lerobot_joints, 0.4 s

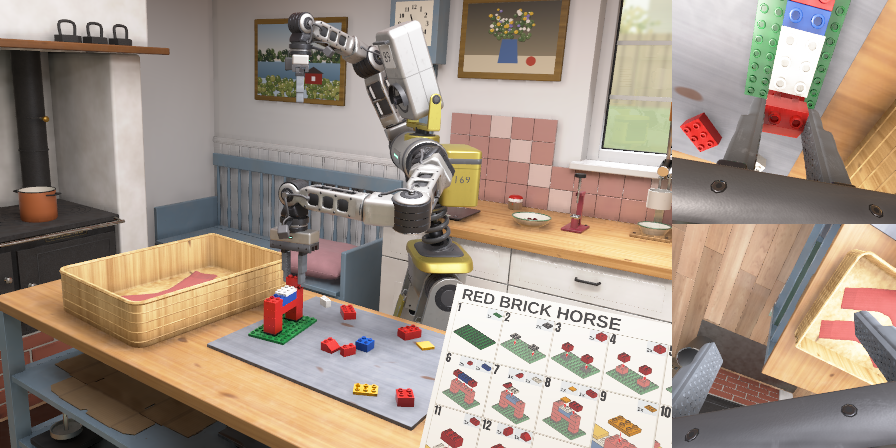R joints 156 4 -131 59 -21 106 -141, 398 -63 536, 0 0 -100, 0 100 0, 110. L joints 56 70 -58 106 78 -94 -88, 404 368 125, -1 4 -100, 86 -50 -3, 30. Torso joints 466. Base. Camera 393 1793 618, -6 -97 -24, -100 5 3
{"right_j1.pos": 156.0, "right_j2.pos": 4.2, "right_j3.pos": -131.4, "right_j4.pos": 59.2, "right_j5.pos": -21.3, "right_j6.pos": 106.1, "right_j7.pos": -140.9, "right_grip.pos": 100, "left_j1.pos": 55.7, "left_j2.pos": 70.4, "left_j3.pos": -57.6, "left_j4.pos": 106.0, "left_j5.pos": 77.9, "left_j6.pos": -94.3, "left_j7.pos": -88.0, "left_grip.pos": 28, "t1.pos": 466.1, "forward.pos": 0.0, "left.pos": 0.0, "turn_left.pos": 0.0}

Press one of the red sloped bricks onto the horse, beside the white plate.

{"right_j1.pos": 155.9, "right_j2.pos": 4.2, "right_j3.pos": -131.4, "right_j4.pos": 59.1, "right_j5.pos": -21.3, "right_j6.pos": 106.1, "right_j7.pos": -140.9, "right_grip.pos": 100, "left_j1.pos": 56.8, "left_j2.pos": 67.5, "left_j3.pos": -59.4, "left_j4.pos": 105.9, "left_j5.pos": 73.3, "left_j6.pos": -98.2, "left_j7.pos": -85.8, "left_grip.pos": 1, "t1.pos": 466.1, "forward.pos": -0.2, "left.pos": -0.1, "turn_left.pos": 0.0}
